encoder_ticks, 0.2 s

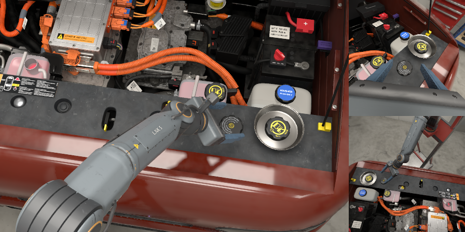R joints -22 40 96 -72 22 -84, 790 203 80, 66 -12 -74, -18 -98 0, 98. Torso joints 665. Camera 405 -62 1201, 22 31 -93, 81 -59 -1
1795,2501,3139,1227,2302,1094,98,665

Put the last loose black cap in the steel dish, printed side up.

1797,2518,3129,1213,2299,1108,98,665
